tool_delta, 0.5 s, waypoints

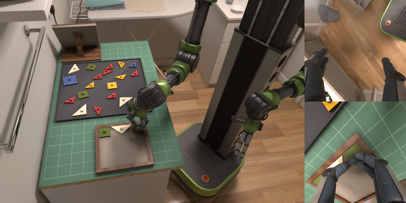R -30 828 624, 0 100 0, 90 0 -44, 0, tips 0 -7 144, 12 8 146, -12 7 146. L 439 850 538, -12 90 -42, 55 41 73, 126, tips 0 75 145, 12 -74 147, -12 -74 147. Base. Camera 870, 3 73 68, 100 -5 0

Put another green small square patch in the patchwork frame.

R500500498500500500510t500493501i500505500m500506501 L500500500500500500500 B500500500
